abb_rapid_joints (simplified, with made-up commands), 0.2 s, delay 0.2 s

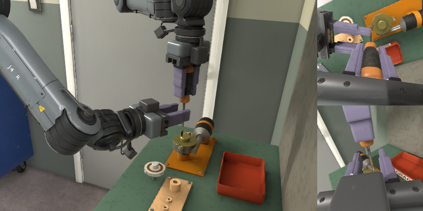R joints -9 5 -5 57 -61 24 -33, 339 -27 174, 52 85 -5, 85 -52 0, 35. L joints 2 0 -44 95 11 -96 1, 346 -14 229, 1 0 -100, 52 85 1, 28. Torso joints 774. Base. Camera 505 -635 461, -32 86 -40, 93 36 5
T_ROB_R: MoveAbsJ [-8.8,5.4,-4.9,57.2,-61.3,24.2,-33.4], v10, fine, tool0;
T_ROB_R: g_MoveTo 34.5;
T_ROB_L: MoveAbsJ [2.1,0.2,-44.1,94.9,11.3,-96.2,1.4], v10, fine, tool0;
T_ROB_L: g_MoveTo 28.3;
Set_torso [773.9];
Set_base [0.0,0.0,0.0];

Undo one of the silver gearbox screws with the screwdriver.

T_ROB_R: MoveAbsJ [-18.1,6.3,1.9,72.0,-61.5,13.7,-27.9], v300, fine, tool0;
T_ROB_R: g_MoveTo 74.5;
T_ROB_L: MoveAbsJ [2.2,0.2,-44.1,94.9,11.3,-96.3,1.4], v10, fine, tool0;
T_ROB_L: g_MoveTo 0.0;
Set_base [0.1,0.0,0.0];
